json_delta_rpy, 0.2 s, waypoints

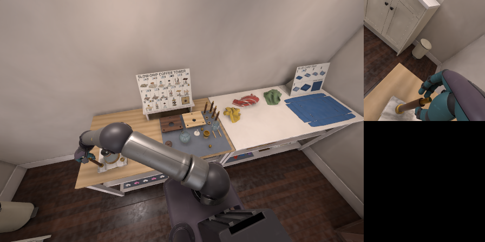R 447 593 163, 3 -1 -100, 5 100 -1, 24, tips 15 28 125, 24 67 125, 6 66 125, -10 40 66, -21 39 59. Base. Camera 13 134 919, 57 -19 -80, -32 -95 0

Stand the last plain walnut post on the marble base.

{"arm": {"position": {"x": 0.4, "y": -1.0, "z": 46.9}, "rotation": {"roll": -0.6, "pitch": 0.2, "yaw": 0.0}, "thumb": {"thumb_x": -0.1, "thumb_y": 0.1, "thumb_z": 0.0}, "index": {"index_x": 0.0, "index_y": 0.1, "index_z": 0.0}, "middle": {"middle_x": 0.0, "middle_y": -0.2, "middle_z": 0.1}, "ring": {"ring_x": -0.1, "ring_y": 0.0, "ring_z": 0.0}, "little": {"little_x": 0.2, "little_y": -0.1, "little_z": 0.0}}, "base": {"forward": -0.1, "left": 0.2, "turn_left": 0.0}}
